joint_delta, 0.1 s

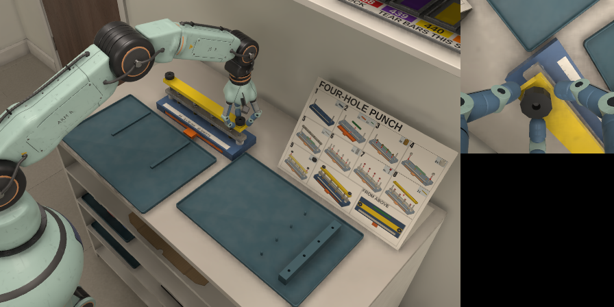R joints 6 57 57 0 61 -119, 659 -73 129, 0 -1 -100, -39 92 -1, 39, tips 0 -27 146, 24 13 146, -24 14 147. Torso joints 319. Base. Camera -128 -815 1125, 49 48 -73, 70 -71 0

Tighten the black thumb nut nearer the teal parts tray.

R500500500500500500491t500504500i496498500m504497500
